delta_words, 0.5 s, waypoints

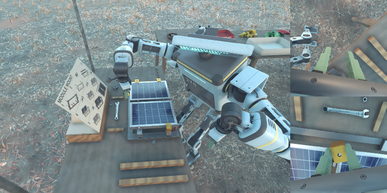R -131 673 732, 1 100 1, -42 -1 91, 29. L 319 655 374, -1 100 0, -82 -1 -57, 34. Base. Camera 1643, 0 69 73, 100 0 0

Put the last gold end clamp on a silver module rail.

R right 46 down 2 near 107 ccw 33 close 29 L right 0 tipaway 0 B500500500
